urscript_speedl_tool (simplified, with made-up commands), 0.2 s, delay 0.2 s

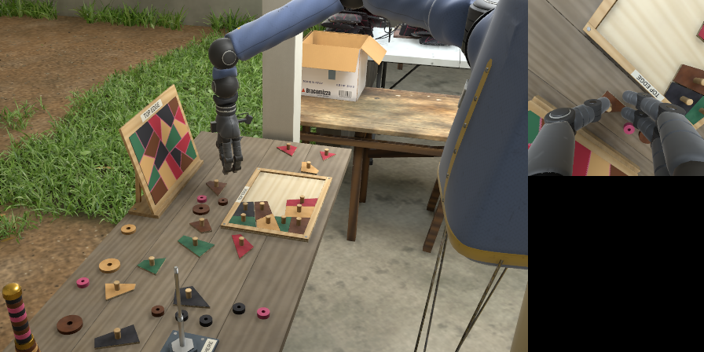R -114 882 1690, 0 100 0, 39 0 -92, 19, tips 0 -21 176, 15 20 178, -15 20 178. Base. Camera 966, 0 48 88, 100 0 0

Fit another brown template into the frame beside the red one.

speedl(in_tool([-0.090, -0.020, -0.002, -0.01, -0.03, 0.75]), a=5)
rq_move(224)
set_thumb([0.000, 0.000, 0.000])
set_index([0.000, 0.000, 0.000])
set_middle([0.000, 0.000, 0.000])
set_base([0.000, 0.000, 0.00])
